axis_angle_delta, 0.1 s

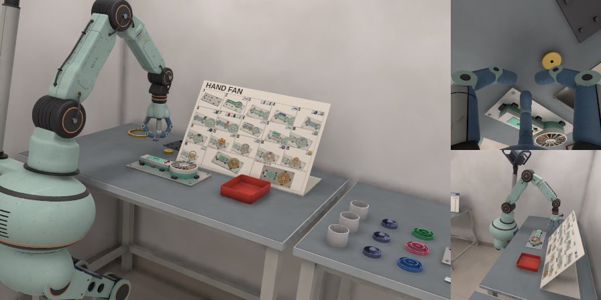R 447 -18 62, 0 0 -100, 19 -98 0, 27, tips 0 -22 132, 19 11 132, -19 11 132. Base. Camera -1097 -1137 646, 84 44 -30, 49 -87 9

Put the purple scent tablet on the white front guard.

position: 3.9 3.7 -0.6; rotation: 0.00 0.00 -1.00 0.5; thumb: 0.0 0.0 0.0; index: 0.0 0.0 0.0; middle: 0.0 0.0 0.0
base: 0.0 0.0 0.0
